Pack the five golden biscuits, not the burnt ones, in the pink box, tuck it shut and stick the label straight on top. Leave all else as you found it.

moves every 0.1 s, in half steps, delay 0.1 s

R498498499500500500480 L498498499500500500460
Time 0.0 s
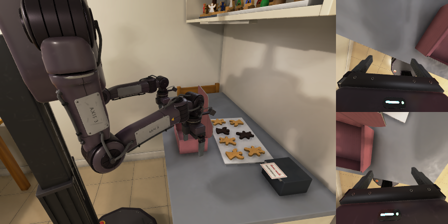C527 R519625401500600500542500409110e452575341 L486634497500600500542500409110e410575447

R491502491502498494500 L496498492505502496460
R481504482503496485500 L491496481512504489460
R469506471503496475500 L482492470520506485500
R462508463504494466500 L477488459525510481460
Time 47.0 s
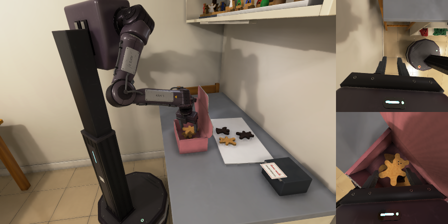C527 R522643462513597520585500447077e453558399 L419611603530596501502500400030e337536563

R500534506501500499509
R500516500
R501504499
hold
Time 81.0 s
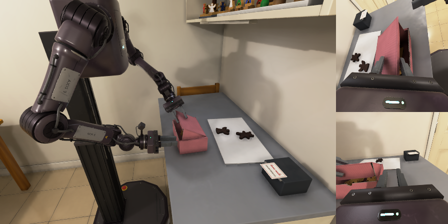C527 R502621410599510510510501401026e408560356 L513624458543567440412547490042e438550556

hold
hold
L500496500
L496500500500500502500
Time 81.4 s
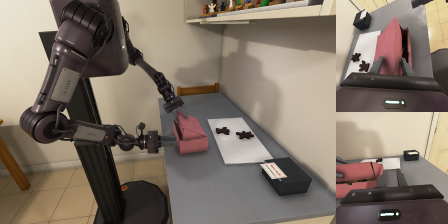C527 R503621410599510510510501401026e408560356 L513624458542568440412547491051e438550556

R498500498 L492506500498500510500
L490512498498500516500
R500500498 L490514498500500516500
L490512498498500520505
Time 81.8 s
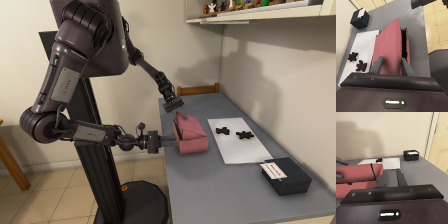C527 R503621410599510510510501401026e409560356 L512625458537570439409540490051e440551555

L490510498496500528500
L490508498496500534521
L488508498498500536500
L486508498498500536500
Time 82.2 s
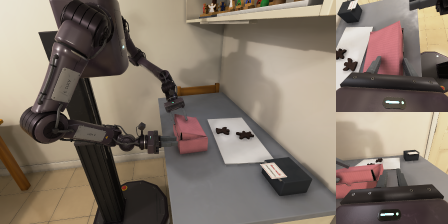C527 R503622409599510510510501401026e409560356 L510627458522575437403520489073e445552553

L484510498496500536500
L486512498496500532500
L490516498498500526500
L494514498498500518500
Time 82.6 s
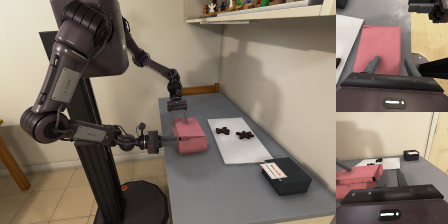C527 R503621409599510510510501401026e409560356 L508629458504576436401496489073e452554549

L494508500500502510500
hold
hold
L494494498
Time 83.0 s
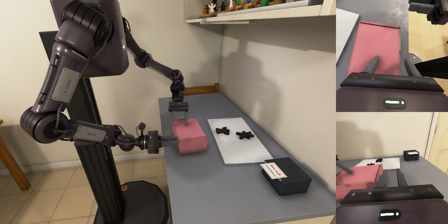C527 R503621409599510510510501401026e409560356 L508630458499576435401490489073e453554547

L496470498
L500442500
L498424500
L498422498
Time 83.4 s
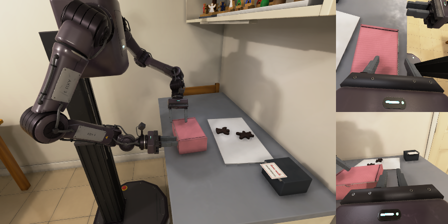C527 R503621409599510510510501401026e409560356 L507622458499576435401490489072e453551551

L498436498
L500458500
L500480500
L498494498
